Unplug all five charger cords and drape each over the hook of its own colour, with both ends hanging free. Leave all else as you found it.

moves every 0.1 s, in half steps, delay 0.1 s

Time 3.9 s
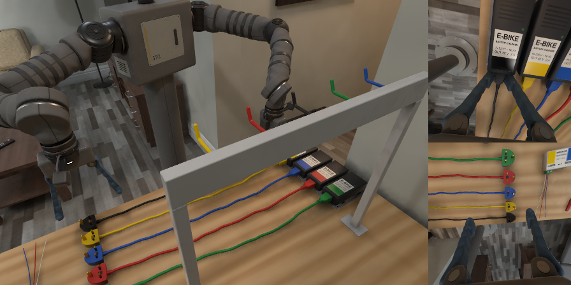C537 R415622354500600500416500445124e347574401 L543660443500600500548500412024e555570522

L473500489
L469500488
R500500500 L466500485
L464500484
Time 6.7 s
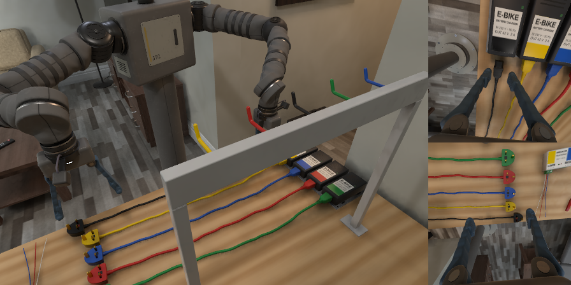C537 R415622354500600500416500445124e347574401 L538654437500600500548500412040e552568517

L584500436
L565532454
L537552476
L521548493
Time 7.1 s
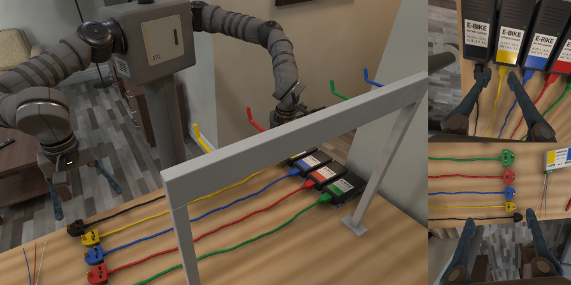C537 R415622354500600500416500445124e347574401 L549654428499600501549501413040e547569510

L514534501
L512518504
hold
hold
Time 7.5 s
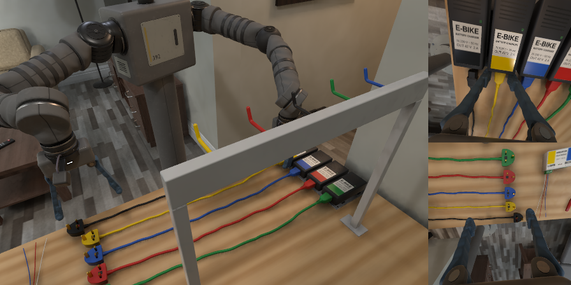C537 R415622354500600500416500445124e347574401 L551659428500600500548500413040e546573508

L503502502500500500460
hold
hold
R500500500
hold
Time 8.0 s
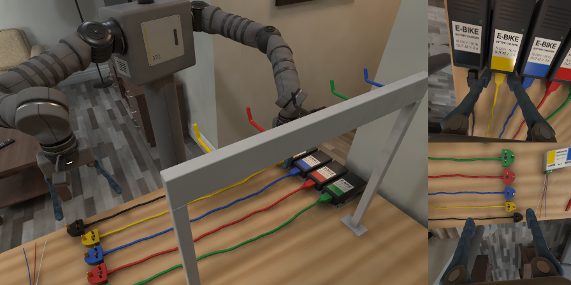C537 R415622354500600500416500445124e347574401 L551659428499600500548500412031e546574509

hold
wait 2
L492500497
L483500492
L477500490
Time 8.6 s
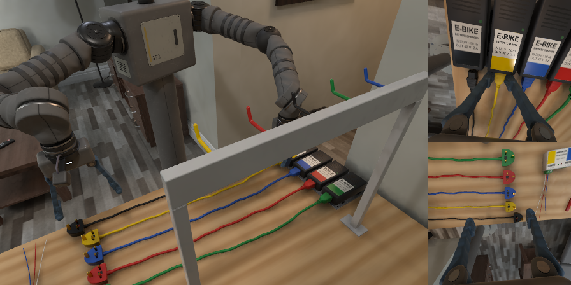C537 R415622354500600500416500445124e347574401 L551660428500600500548500412024e546574509

L474500487
L472500488499500502500
L468498485
R500500500 L465498483
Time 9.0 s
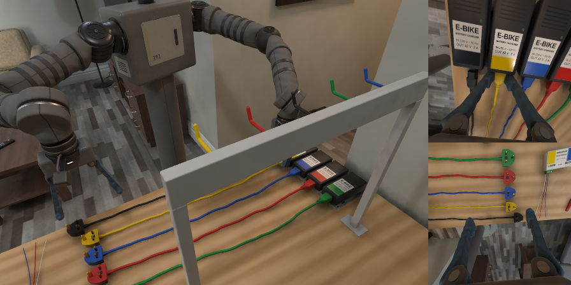C537 R415622354500600500416500445124e347574401 L551660428502600501549500413024e545573508

L461498482
L459498480
L461498482
R498500499 L480500489
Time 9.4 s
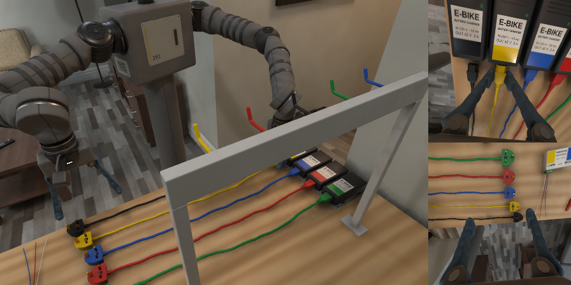C537 R415622354500600500416500446124e347574401 L546660425500600500548500412024e544574506

R500500500 L487500490
L487500490
hold
R500500500
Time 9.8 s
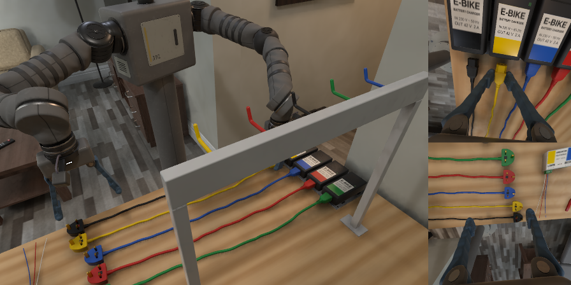C537 R415622354500600500416500445124e347574401 L544660424500600500549500413024e543574505

hold
hold
L500510500
L500518500500500500516
R500500500 L499520502
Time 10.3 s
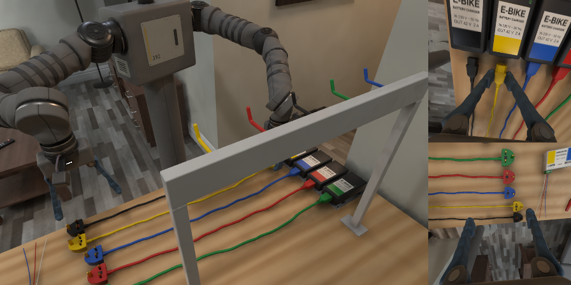C537 R415622354500600500416500445124e347574401 L544660424500600500549500413024e542574505

hold
L502506501
L502496501
L502468501
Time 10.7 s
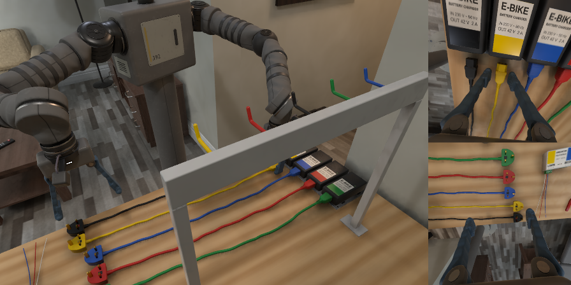C537 R415622354500600500416500445124e347574401 L544662424500600500549500413040e542575504

L505438497
L529430477497500498500
L555442457492500497500
L577474441489502494500
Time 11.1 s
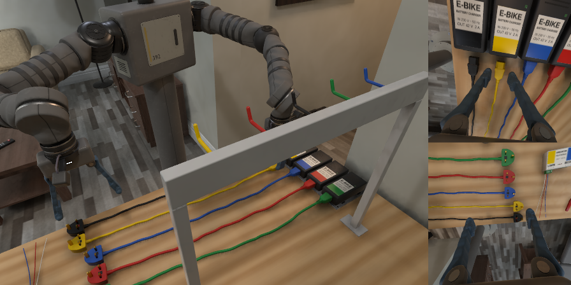C537 R415622354500600500416500445124e347574401 L545655423500600499549499413040e543572505

L584502436489502494500
L563534453492502494500
L536554475
L521550493
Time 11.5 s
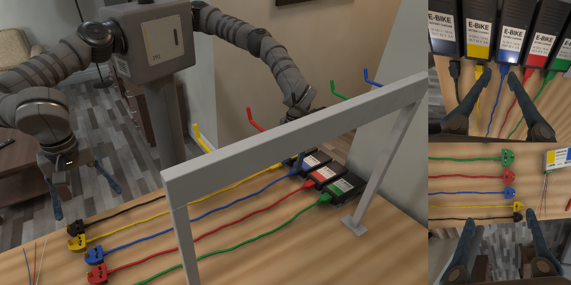C537 R415622354500600500416500445124e347574401 L557653414502600495548494412040e534574497

L516536502
hold
L506508502
L504504501
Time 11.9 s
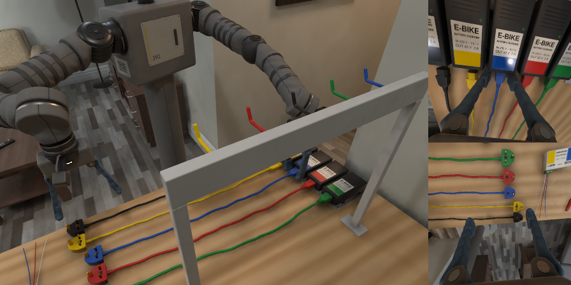C537 R415622354500600500416500445124e347574401 L559659413504600494547493412040e530578495

L504502501500498500460
hold
hold
hold
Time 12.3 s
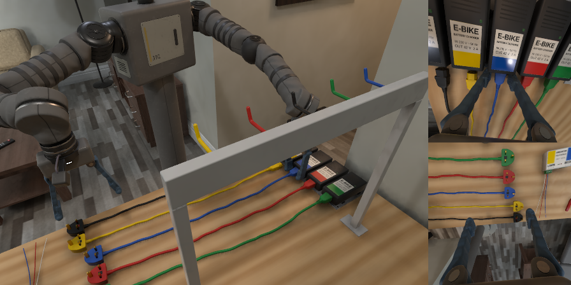C537 R415622354500600500416500445124e347574401 L560660413503600493548493413037e530578494

hold
hold
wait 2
L491500495
L480500489
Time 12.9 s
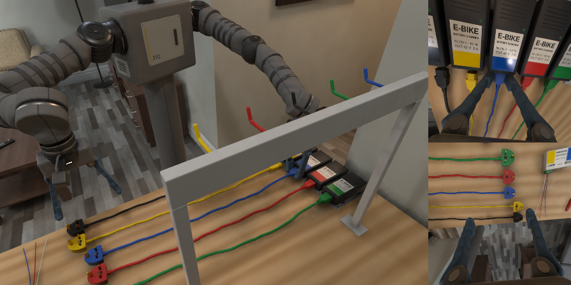C537 R415622354500600500416500445124e347574401 L560660413503600493548492413024e530578494

L477500487
R500500500 L476500486
L474500487
R500500500 L473500486
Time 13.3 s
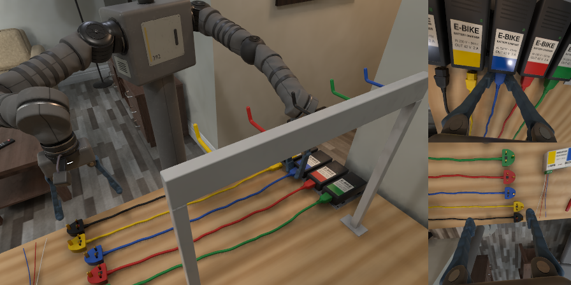C537 R415622354500600500416500445124e347574401 L560660413505600494549492413024e529578494

L470500484498502503500
L468500482
L465500483
L464500481
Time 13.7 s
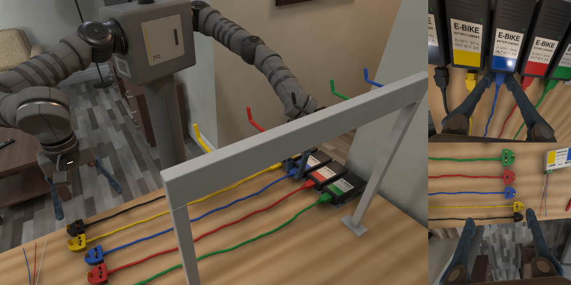C537 R415622355500600500416500445124e347574401 L559660413506600495549492413024e529578494

L464500481
L464500481
L476500486
R500500500 L492500494
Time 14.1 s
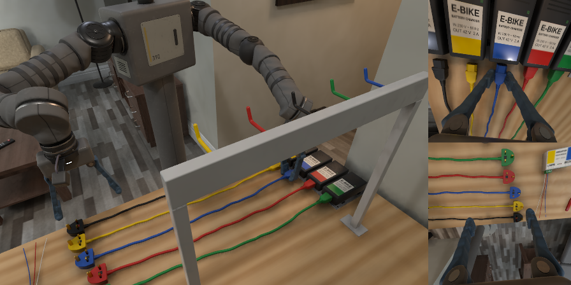C537 R414622354500600500416500446124e347574401 L554660410504600493548492413024e528578493

L489498494
L482498491
hold
hold
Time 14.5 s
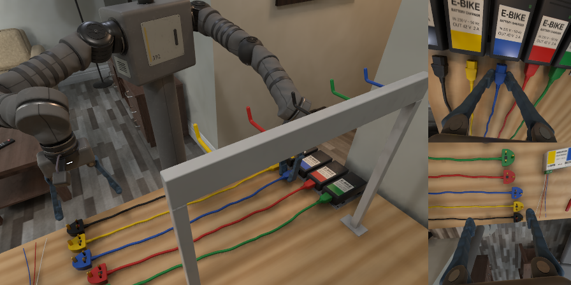C537 R415622354500600500416500445124e347574401 L553660409504600493548492413024e527578492

R500500500
hold
hold
L500500500
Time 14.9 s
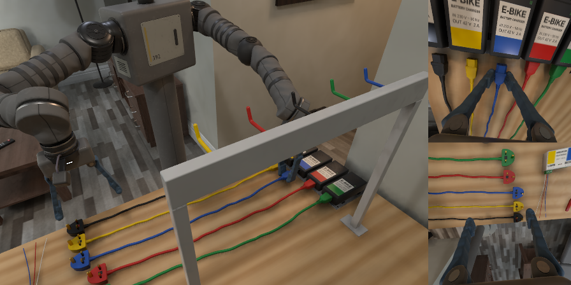C537 R415622354500600500416500445124e347574401 L552660409504600493548492413024e526578492

hold
hold
L502500501
hold
L502500501
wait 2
L500510500
L500520500500500500516
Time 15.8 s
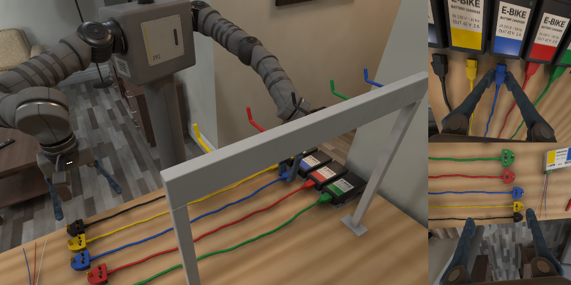C537 R415622354500600500416500445124e347574401 L552660409504600493548492413024e527578492

L499520502
hold
hold
hold
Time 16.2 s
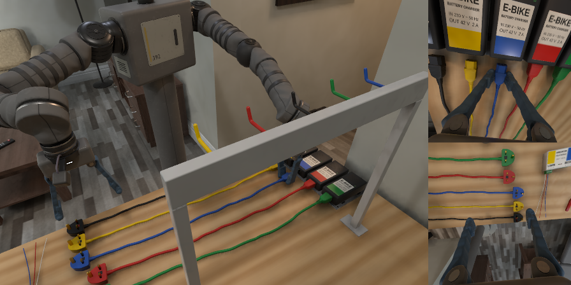C537 R415622354500600500416500445124e347574401 L552662409504600493548492413028e525579491

hold
L500496500
L501468498
L505438497497500498495e538458517
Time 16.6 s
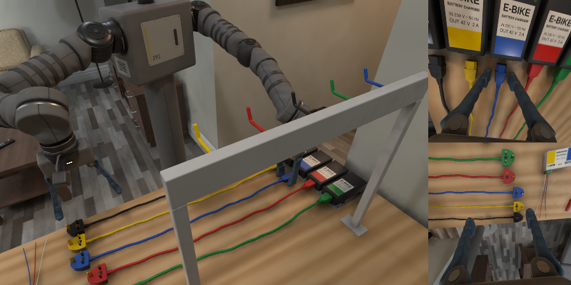C537 R415622354500600500416500445124e347574401 L552662409504600493548492413040e526579492

L521434486485500490500
L539452477468500482500
L549476470457500476500
L553492466449500474500
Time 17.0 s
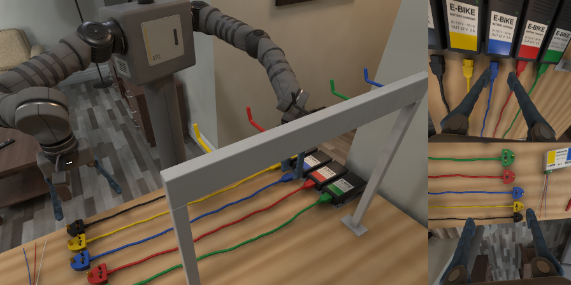C537 R415622354500600500416500445124e347574401 L556653407511598484547481414036e534573496

L551506464447502473500
L551518464449502474500
L540534463462502483500
L529546464477502490500
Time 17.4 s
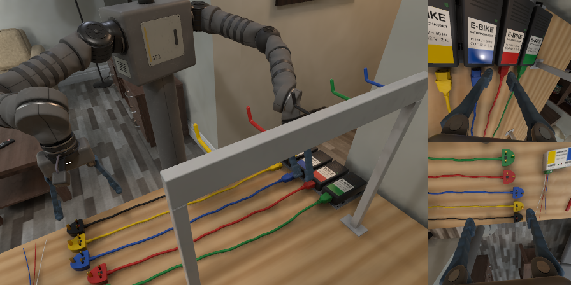C537 R415622354500600500416500445124e347574401 L565654401524588458542452423035e545573508

L518540471
L511528483497500498464
L506514492498500499500
hold
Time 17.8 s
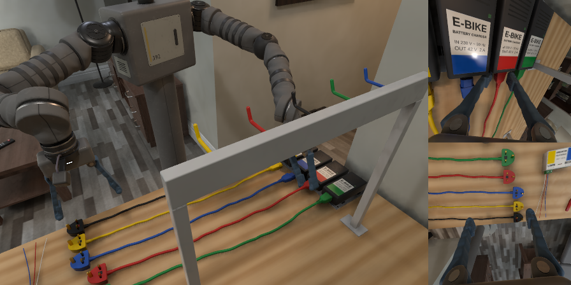C537 R415622355500600500416500445124e347574401 L567660397526584453541446426035e543579507

hold
hold
hold
L503502500
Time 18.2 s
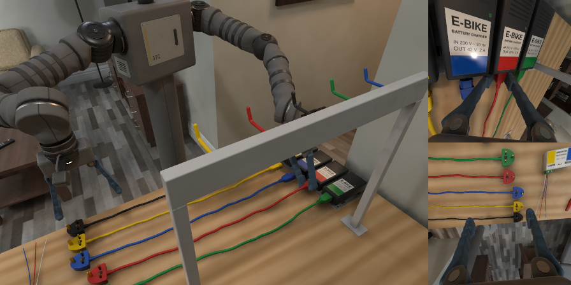C537 R415622354500600500416500445124e347574401 L567660396526584452540445427025e543580507

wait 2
L491512495
L482520491
L477522490
L475522490e486506486
L473522489
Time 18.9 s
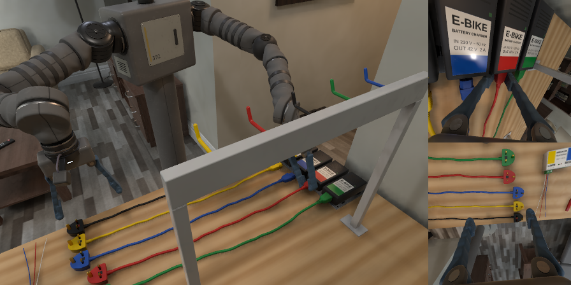C537 R415622355500600500416500445124e347574401 L568660396528583452540445427025e542580506

R501502498 L472522488
R501502498 L470522486
L466522485
L464522484
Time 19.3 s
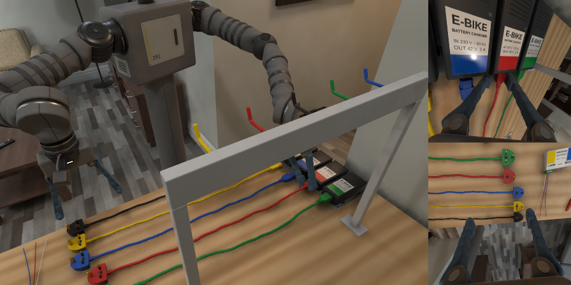C537 R415622355500600500416500445124e347574401 L568661396528584453540445427025e542579506

L462522483
L461522482
L459522480
L455522479
L453522478
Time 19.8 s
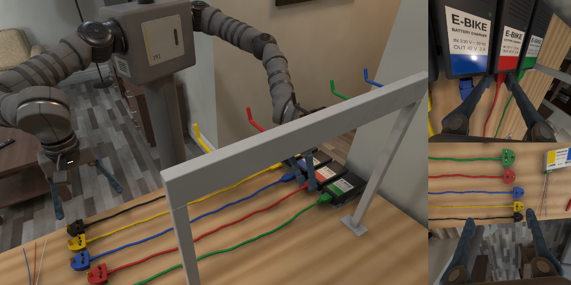C537 R415622355500600500416500445124e347574401 L568661396529584454540445426025e542579505

L452522477
L450522476
L449522474
L446520475
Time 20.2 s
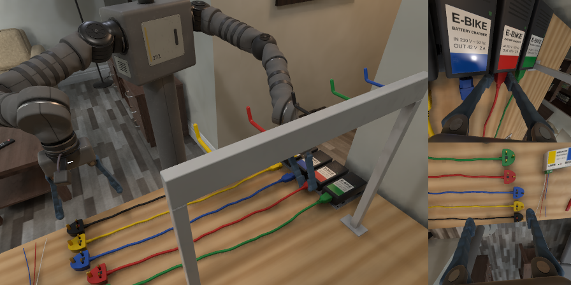C537 R415622355500600500416500445124e347574400 L567661396529584454540446426025e541579505

L443512472
L441504471
R497502498 L464502481
hold
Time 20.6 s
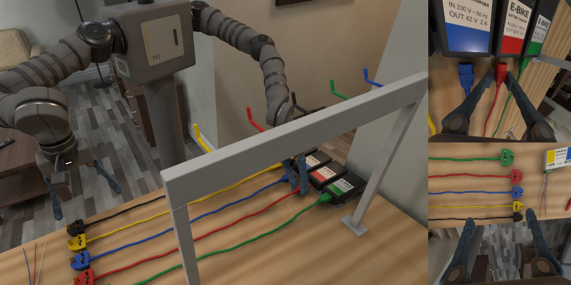C537 R414622354500600500416500446124e347574401 L560661392526584453540446426024e539579503

R500500500 L497502498
hold
R500500500
L500502500
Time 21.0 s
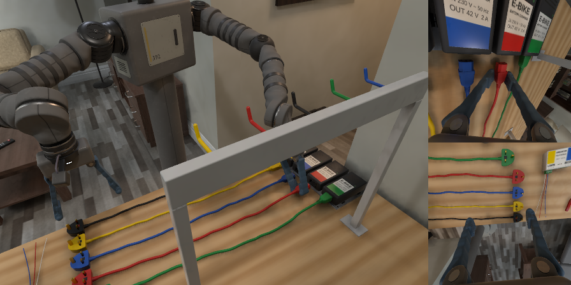C537 R415622354500600500416500445124e347574401 L559661392526584452540445427024e539579502

R500500500 L500502500500500500515
hold
hold
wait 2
L498510506
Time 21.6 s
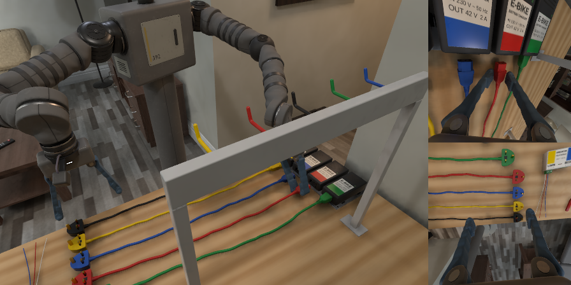C537 R415622354500600500416500445124e347574401 L560660392526584452540445427037e539579502

L497506508
L491488518
L491468524500500500500
L519454505491500495497
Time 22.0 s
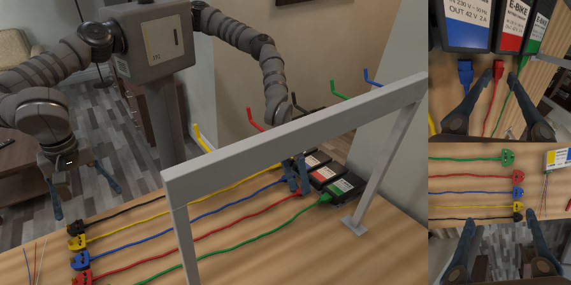C537 R415622354500600500416500445124e347573401 L559659392526584452540445427039e540579503

L554454477483500492500e511484509
L582480455477500487500e489510491
L589506446476500486500
L574530446
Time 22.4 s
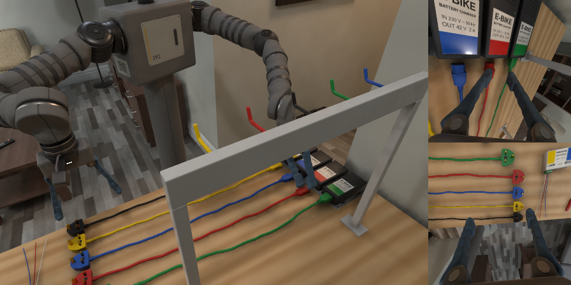C537 R415622354500600500416500445124e347573401 L565653391529579447539439431036e542576505

L553540453
L530536465
L516526480497500498500
hold
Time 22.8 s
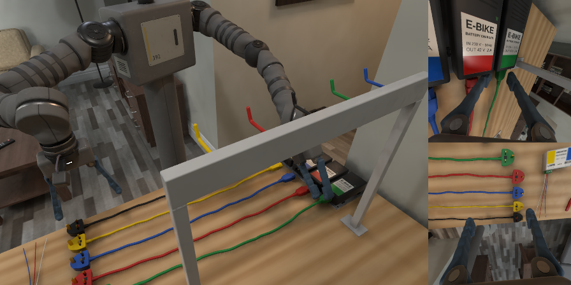C537 R415622354500600500416500445124e347573401 L575658383532574441536433435036e532584498

L501500498500500500500
hold
hold
hold
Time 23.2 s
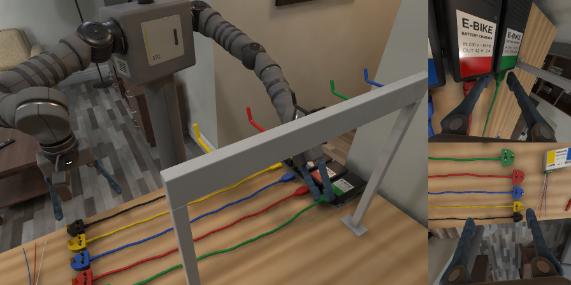C537 R415622354500600500416500445124e347573401 L575659382532574441536433435036e531585497

hold
L500500500498500499494
hold
L501502498
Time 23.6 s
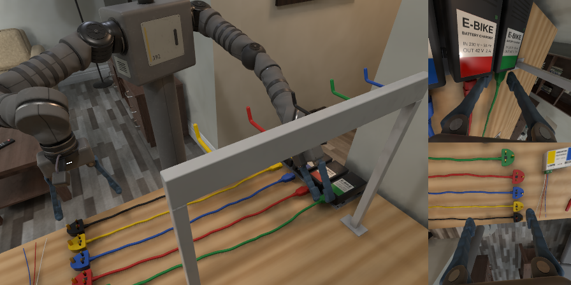C537 R415622354500600500416500445124e347573401 L575659382532574441536433435036e531585497

L502502497498500499500
L502504497
L504506495
hold
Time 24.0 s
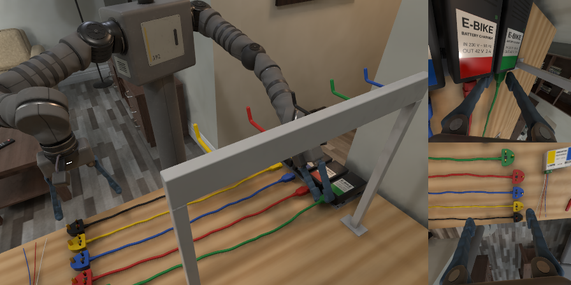C537 R415622354500600500416500445124e347573401 L575659382533573440535432436031e530585497

hold
L503504500500500500469
hold
hold
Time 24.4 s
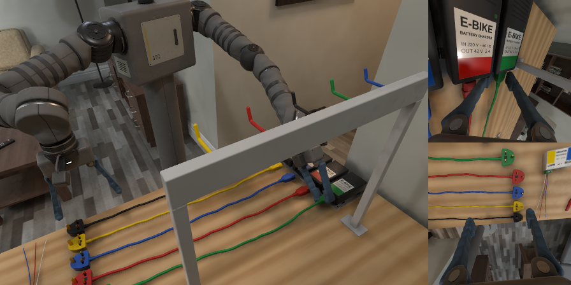C537 R415622355500600500416500445124e347573401 L576659382533573440536432436030e529586496

L502502501
hold
hold
hold
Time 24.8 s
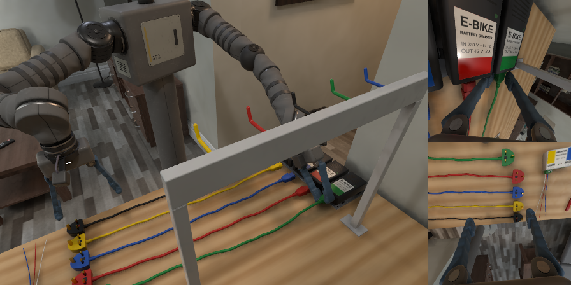C537 R415622355500600500416500445124e347573401 L576659382533573440535431437027e529586496

hold
L489512494
L479522488
L474524487
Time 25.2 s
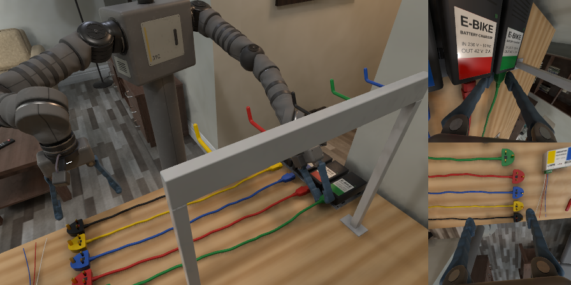C537 R415622355500600500416500445124e347573401 L576659382534572440535431437027e529586496

L473524486
L473524486
R501504496 L470524486
L468522485503506505500
